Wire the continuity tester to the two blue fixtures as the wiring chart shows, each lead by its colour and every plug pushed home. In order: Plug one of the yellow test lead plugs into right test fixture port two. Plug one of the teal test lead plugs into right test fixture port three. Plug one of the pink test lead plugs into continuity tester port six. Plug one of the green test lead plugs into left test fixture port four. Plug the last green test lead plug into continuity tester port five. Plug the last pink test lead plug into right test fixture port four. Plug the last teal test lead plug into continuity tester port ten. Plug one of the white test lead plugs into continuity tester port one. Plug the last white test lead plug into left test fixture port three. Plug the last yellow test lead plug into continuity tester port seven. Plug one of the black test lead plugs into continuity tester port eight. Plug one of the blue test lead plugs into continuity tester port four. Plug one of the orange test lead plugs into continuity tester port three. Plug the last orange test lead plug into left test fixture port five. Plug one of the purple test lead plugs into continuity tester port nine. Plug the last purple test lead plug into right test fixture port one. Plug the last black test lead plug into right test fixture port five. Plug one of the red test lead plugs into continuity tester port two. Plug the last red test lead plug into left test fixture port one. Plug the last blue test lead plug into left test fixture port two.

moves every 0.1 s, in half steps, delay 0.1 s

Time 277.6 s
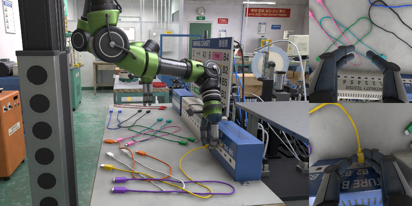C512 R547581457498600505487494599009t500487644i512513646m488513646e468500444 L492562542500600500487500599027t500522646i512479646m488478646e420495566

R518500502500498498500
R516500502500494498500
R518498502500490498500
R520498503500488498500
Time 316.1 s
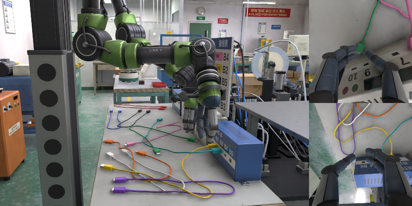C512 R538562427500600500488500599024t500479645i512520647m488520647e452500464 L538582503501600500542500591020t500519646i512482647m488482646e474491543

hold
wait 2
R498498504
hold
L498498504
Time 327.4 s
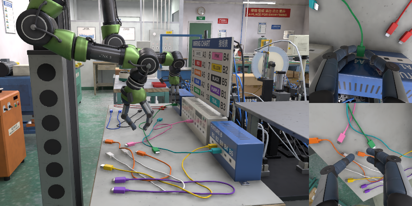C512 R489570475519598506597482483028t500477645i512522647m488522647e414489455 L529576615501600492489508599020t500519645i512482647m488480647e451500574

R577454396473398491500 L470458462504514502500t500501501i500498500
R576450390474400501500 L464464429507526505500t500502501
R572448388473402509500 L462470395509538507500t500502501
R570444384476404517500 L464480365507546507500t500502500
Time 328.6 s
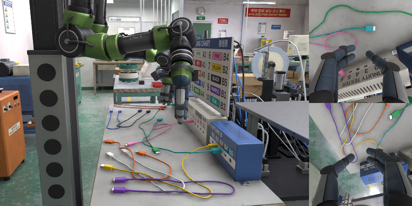C512 R520549429501600502508498600028t500477645i512522647m488522647e438498468 L517567560496600499547503588024t500521645i512480647m488480647e432499578

L465500326492554499500
R505496495496490498500 L462510328494554499500
R500498498 L460520328496552502500m500499500
L460530330498548502500
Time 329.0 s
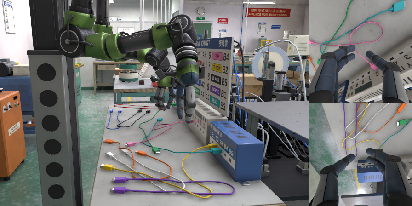C512 R523547426501600500489500599028t500477645i512522647m488522647e438498469 L512567530496600498573504568024t500521645i512480647m488480647e440500578

L460536330498542502500
L462540330498538500500
L464540332498536500500
L469536339498534496500
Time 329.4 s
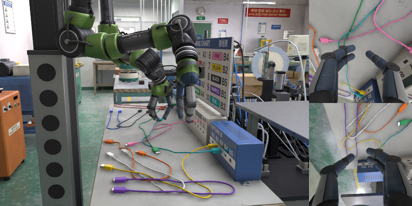C512 R523547425501600499488501599028t500477645i512522647m488522647e438498469 L506572506496600499586504551024t500521645i512480647m488480647e447500569

L474530350497530494500
L480530381499524492500
L486532414501516494500
L492526451500510496500
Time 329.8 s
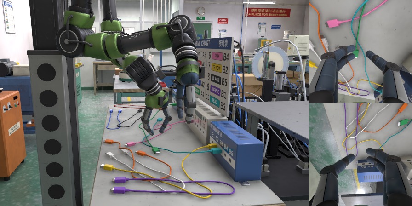C512 R523547425501600499488501599028t500477645i512522647m488522647e438498469 L502579481499600500594501534024t500521645i512480647m488479647e455497549

hold
hold
hold
hold
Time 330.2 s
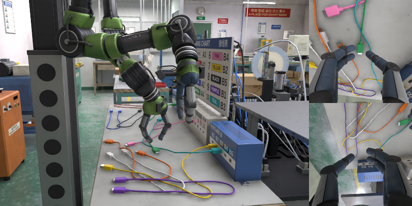C512 R523547425501600499488501599028t500477645i512522647m488522647e438498469 L502581476500600500595500532024t500521645i512480647m488479647e455496546

hold
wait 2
R498498504
hold
R496498503
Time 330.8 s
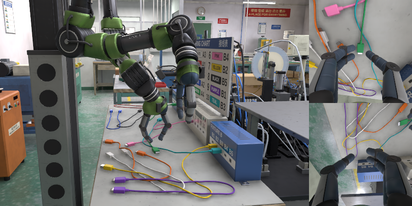C512 R523547425501600499488501599028t500477645i512522647m488522647e438498469 L502581476500600500595500531024t500521645i512480647m488479647e455496546

hold
hold
R498498502
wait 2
L500518500t500503500i500497500m500497500
L500534500500498500500
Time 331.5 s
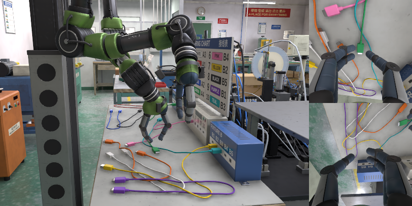C512 R523547425501600499488501599028t500477645i512522647m488522647e438498469 L502582476500600500595500531025t500522645i512479647m488479647e456496546

L498546500t500503500
L498546500
L498540502
L498528502
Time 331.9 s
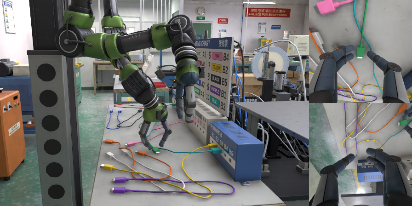C512 R523547425501600499488501599028t500477645i512522647m488522647e438498469 L502589476500600500595500532031t500525645i512477647m488477647e457495543

L498518504
hold
L498504502
L498504502
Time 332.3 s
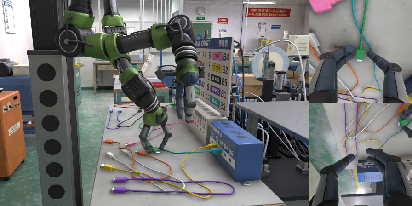C512 R523547425501600499488501599028t500477645i512522647m488522647e438498469 L502591476501600500595499532030t500524645i512477647m488477647e458494541

Lt500500501
hold
Lt500497501i500505500m500504500
L498502502t500496501i500506500m500505500
L496502502500502504500t500495500i500506500m500505500
Lt500499500i500506500m500505500
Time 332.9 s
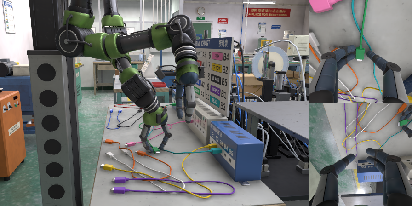C512 R523547425501600499488501599028t500477645i512522647m488522647e438498469 L502591476501600500595499532025t500523646i512481647m488480647e458494541

L496504502i500506500m500505500
Li500506500m500505500
Li500506500m500505500
Li500507500m500505500
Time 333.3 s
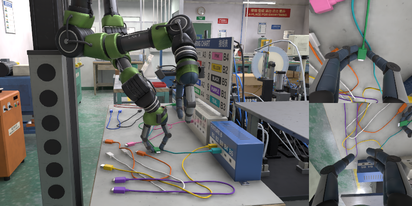C512 R523547425501600499488501599028t500477645i512522647m488522647e438498469 L502591476500600500595500532020t500523646i512487647m488485647e458494541

Li500501499m500506500
Lt500493498i500506497m500505498
Lt500481493i500515493m500513494
Lt500471487i500523489m500521489
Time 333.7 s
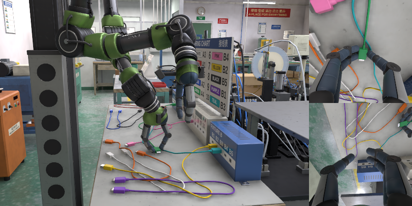C512 R523547425501600499488501599028t500477645i512522647m488522647e438498469 L502591476500600500595500532017t500523646i512489647m488489647e458494541

Lt500469484i500525487m500523488
Lt500470485
L496494502
L496484502t500471486
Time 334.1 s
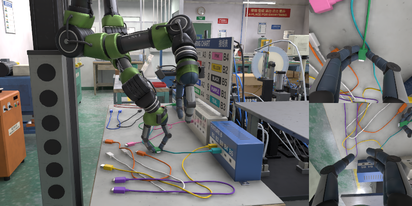C512 R523547425501600499488501599028t500477645i512522647m488522647e438498469 L502591476500600500595500532014t500521644i512490647m488489646e458494541

L498470502
L500458502498498500500
L501446508498494500500
L504438517498488502500
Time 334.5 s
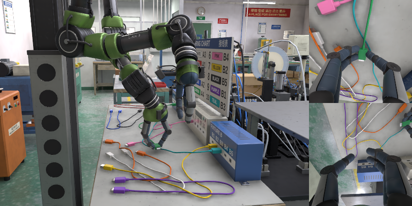C512 R523547425501600499488501599028t500477645i512522647m488522647e438498469 L502587476499600500595501532014t500521644i512490647m488489646e457495543

L513430540500470502500
R498498504500502500500 L528428566500450502500
R493502511502514500500 L543438596498430500500
R487508521502528502500 L554454617496418500500
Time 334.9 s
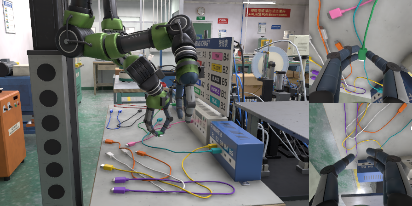C512 R523547425501600500489501599028t500477645i512522647m488522647e438498469 L505576482499600499587502548014t500521644i512490647m488489646e455497549

R478512534504550500500 L565466633494412499500
R468516545504570498500 L572470640494410497500
R457524559507586495500 L574468642496412498500
R447534572507596491500 L569464645498418496500
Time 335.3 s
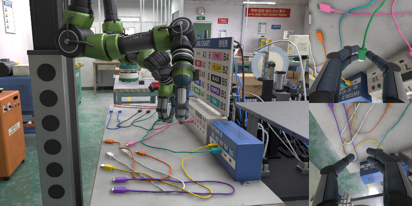C512 R519549431502600502517498598028t500477645i512522647m488522647e438498468 L515570502501600495555504583014t500521644i512490647m488489646e455499558

R439544587508596487500 L558472650498424496500
R431554601510594483500 L548486651497428494500
R429556608515592480500 L534518639495434495500
R424558612519592480500 L522548617495442495500
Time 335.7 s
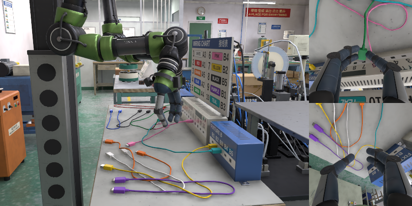C512 R509558447513599503568489572028t500477645i512522647m488522647e428495465 L526567528506600493512506599014t500521644i512490647m488489646e452500567

R422554609522594487500 L508564586498456498500
R419552607523596495500 L501564555504470500500
R417550605524598505500 L499544528
R415548603523598513500 L498524514
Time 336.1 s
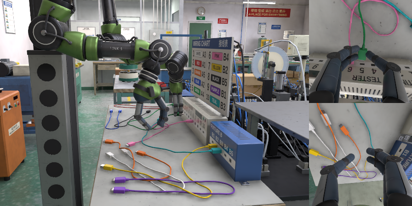C512 R499565462522598504592478534028t500477645i512522647m488522647e420492460 L527575539507600494493507600014t500521644i512490647m488489646e452500568

R420544597522600517500
R428538592520602521500
R441534586515604522500
R456530579513604524500
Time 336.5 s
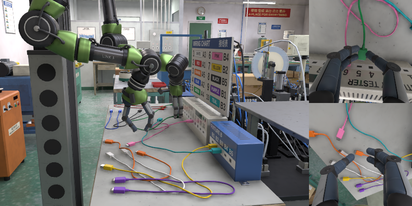C512 R487572477516599503597485479028t500477645i512522647m488522647e416489453 L527577540507600495491506599014t500521644i512490647m488489646e453500568

R465528570509600523500
R473526559507592523500
R476530547504574521500
R480534536500554516500
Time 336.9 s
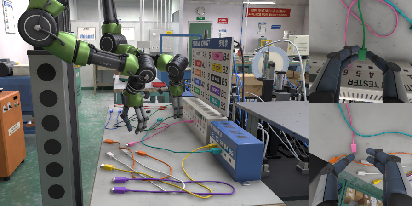C512 R482577488504600501574497432028t500477645i512522647m488522647e417489447 L527577540507600495491506599014t500521644i512490647m488489646e453500568

R487526523499532508500
R493516511
hold
hold
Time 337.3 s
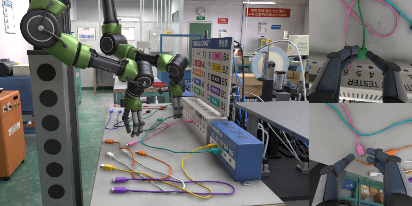C512 R480581491499600500560500420028t500477645i512522647m488522647e419490445 L527577540507600495491506599014t500521644i512490647m488489646e453500568

R498500502500502500500
hold
hold
hold
L500500500
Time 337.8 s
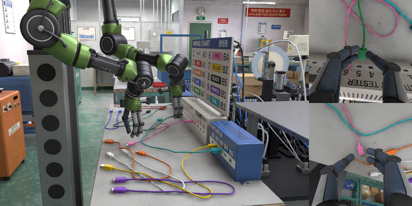C512 R479581491499600500559500419028t500477645i512522647m488522647e419489445 L527577540507600495491506599014t500521644i512490647m488489646e453500568

L508504499500498500500
L518510498498496502500
L527514497498494502500
L529516497498494502500
L529512497
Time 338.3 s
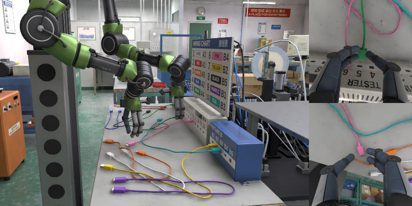C512 R479581491499600500559500419028t500477645i512522647m488522647e419489445 L529579540506600494489506599014t500521644i512490647m488489646e455499567

L526508501
L524504501
L520502502
L518500502
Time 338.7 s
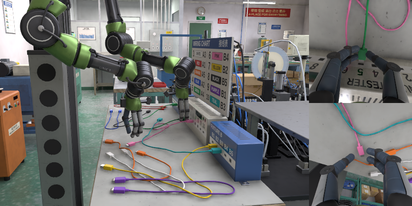C512 R480581491499600500559500419028t500477645i512522647m488522647e419489445 L534581540506600494488507599014t500521644i512490647m488489646e460499564

L518498502
L518498504
L516500504
L518500502
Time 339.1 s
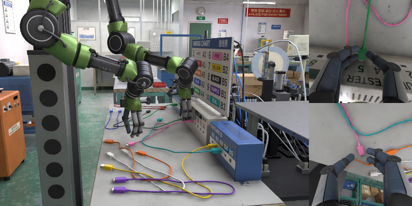C512 R479581491499600500559500419028t500477645i512522647m488522647e419489445 L537581540506600494488507599014t500521644i512490647m488489646e462498563

L518500502
hold
L518498502498502498500
L518498502498504498500
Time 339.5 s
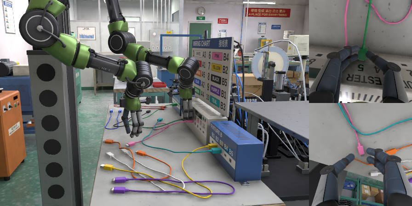C512 R479581491499600500559500419028t500477645i512522647m488522647e419489445 L538581540505600494488507599014t500521644i512490647m488489646e464498563

L520500502500506498500
L516500502500506498500
L516500502500506498500
L518500502
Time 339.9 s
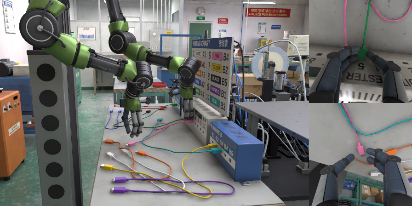C512 R479581491499600500559500419028t500477645i512522647m488522647e419489445 L539581540505600494490507599014t500521644i512489647m488489646e464498563

L520500502
hold
hold
R504510502500486500500 L508500499t500478491i500519491m500517492
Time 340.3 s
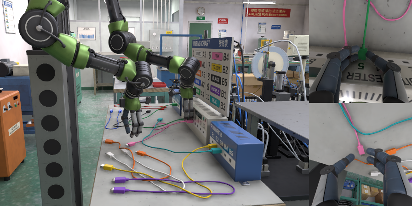C512 R479581491500600500559500419028t500477645i512522647m488522647e419489445 L539580540505600494491507599014t500520644i512489647m488489646e465498563

R504518500500474500500 L500500498t500492498i500507498m500506498
R502526500500468500500 L498500500t500501500i500499500m500499500
R500530500500472500500 Lt500502500i500498500m500498500
R500534500500482500500 Lt500502500i500498500m500498500
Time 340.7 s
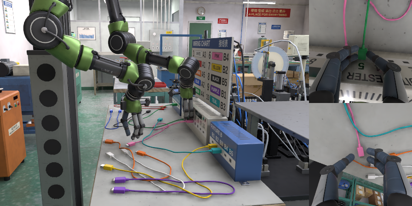C512 R479584491500600500569500427028t500477645i512522647m488522647e421491445 L539580540506600494491507599017t500522644i512487647m488487647e464498563

R498538500 Lm500498500
R498536500 Li500499500
R498528500
R500518502 Lm500498500
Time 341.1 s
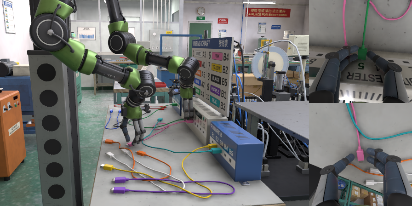C512 R479590491500600500573500431028t500477645i512522647m488522647e424492446 L539580540506600493492507599020t500524644i512487647m488487646e463498563

Li500499500
hold
R498502500 Li500498500
Lm500497501
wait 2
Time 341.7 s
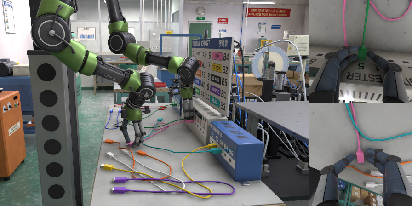C512 R479591491500600500573500431027t500477645i512522647m488522647e425492446 L539580540506600493492507599020t500524644i512486647m488486646e463498563

R496496500500498500500t500499500 Lt500498500
R496494498 Lt500496499
R496498498 Lt500495499
R498502500500498500500 Lt500495499
R498504500 Lt500495500m500497501
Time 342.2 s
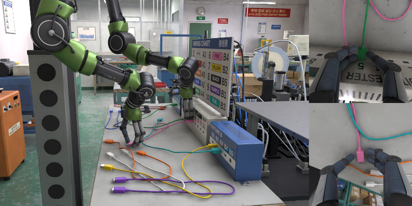C512 R479591491500600500573500432028t500476645i512522647m488522647e425492446 L539580540506600493492507599018t500522644i512486647m488486646e463498563

Rt500501500 L498500498t500495499
R498502500 Lt500495499
Lt500495499
hold
Lt500494498
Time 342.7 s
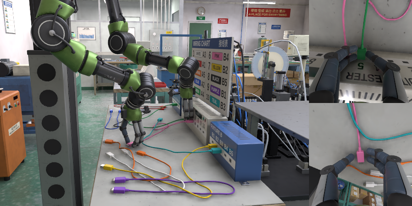C512 R479591491500600500574500432028t500477645i512522647m488522647e425492446 L539580541506600494492507599018t500520645i512485647m488485647e463498563

Rt500504500i500496500m500496500 Li500501500
R498500500i500495500m500495500 L498494498
Rt500504500m500495500 L498488496t500494498
Rt500504500i500495500m500495500 L498476496
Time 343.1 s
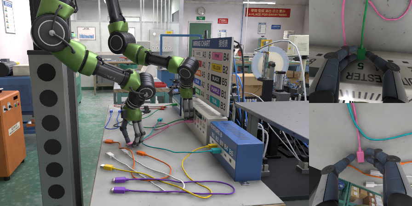C512 R479591491500600500574500432023t500480645i512520647m488519647e425492446 L539580541506600493492507599018t500519644i512484647m488485647e463498563

Rt500504500i500495500m500495500 L496466498i500503500m500500499
Rt500504500i500495500m500495500 L494456497t500493498m500502500
Rt500499500i500495500m500495500 L488454499500502500500t500498500i500501500m500502500
Rt500506498i500496498m500495498 L478454497500512500500t500504501i500494499m500496500
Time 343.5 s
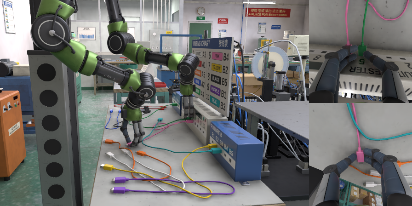C512 R479591491500600500574500432014t500483646i512515647m488515647e425492446 L538575540506600493492507599011t500514643i512486647m488484647e461499564

Rt500517492i500488494m500488494 L470458496500524502500t500506502
R498494502t500528485i500481490m500481490 L466464496504538500500t500506502
R498484502t500529484i500479490m500479490 L464468498506542499500i500497500
R498466500t500527485m500478490 L452470496504520498500m500499500
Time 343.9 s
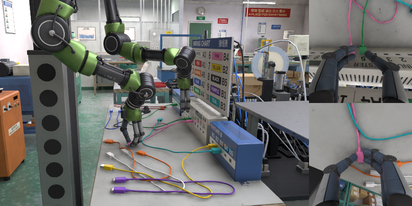C512 R479591491500600500574500432011t500485644i512513646m488513646e425492446 L535569539505600493502507600020t500519644i512481646m488481647e456499566

R498448500t500526486i500478490 L442470495498488498500
R500430500 L444472495496468498500t500501500
R500422500500498500500 L456476499496462498500
R507434495502490498500 L474484499496472500500
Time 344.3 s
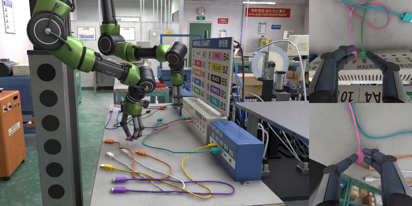C512 R479584491500600500574500432010t500486644i512514646m488513646e422491445 L527564539506600494505506600023t500521645i512480646m488480647e450500570

R518454486507478493500 L486492500
R527474475508458487500
R532486466506440481500 L498498502500498500500
R541486457503424476500
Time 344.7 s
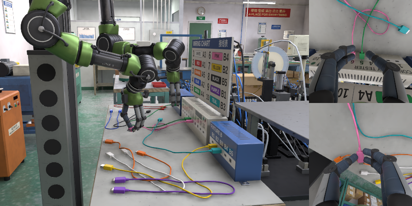C512 R481576489503600503580499440010t500486644i512514646m488513646e419490446 L524562538507599493493507599024t500521645i512480646m488480647e448500571

R548482449497414475500
R561474445493410473500 L498500500
R574468438487406474500
R587466432483406476500
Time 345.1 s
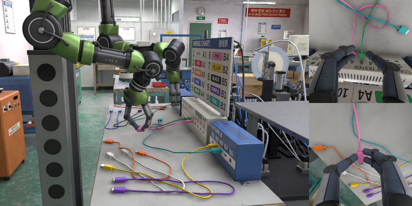C512 R489573482515599508597487480010t500486644i512514646m488513646e419491451 L524562539507599493492507599024t500521645i512480646m488480647e448500571

R595466427479406477500
R600474421478406485500
R603480418479406493500
R602486410480406502500
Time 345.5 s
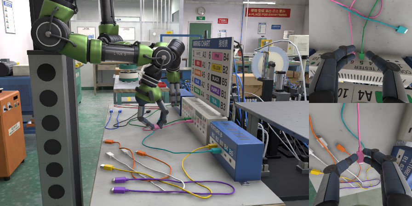C512 R504568471523597509591475532010t500486644i512514646m488513646e424493457 L524562538507599493492507599024t500521645i512480646m488480647e448500571

R602488406479404508500
R602488404479404508500
R602490406479402508500
R599498413481402506500
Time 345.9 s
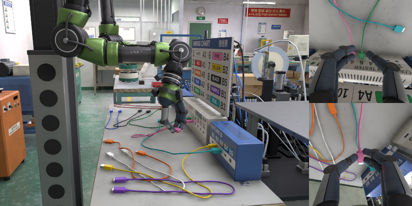C512 R522566455515598511558483580010t500486644i512514646m488513646e440498463 L524563539507599493492507599024t500521645i512480646m488480647e448500571

R592510422485402506500t500525487i500478489m500477489
R577526433489406507500
R559542443491416507500
R540552456493434505500
